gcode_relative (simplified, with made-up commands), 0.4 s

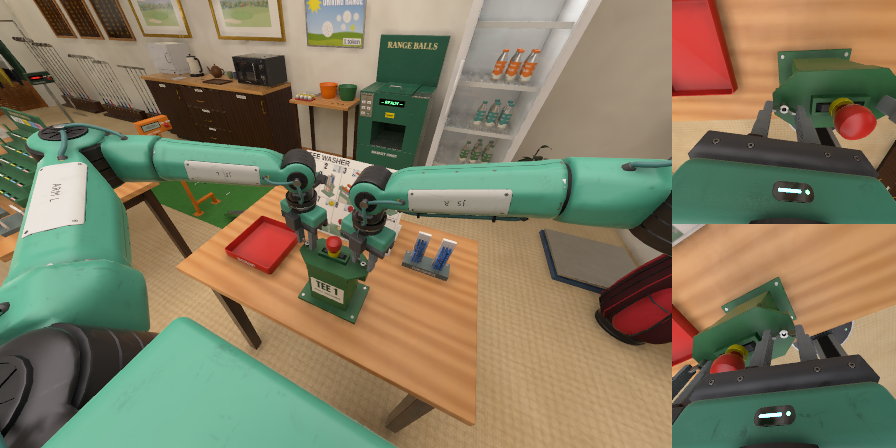R 470 130 204, 0 0 -100, -24 -97 0, 33. L 468 290 204, 0 0 -100, -21 -98 0, 33. Base. Head 26 42. Camera 131 40 640, 67 32 -67, 44 -90 0

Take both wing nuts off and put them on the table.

T1 G91 G1 X-0.3 Y0.1 Z1.0 A0.0 B0.1 C11.7 S0.0
T2 G91 G1 X0.0 Y0.0 Z0.9 A0.0 B0.1 C11.7 S0.0
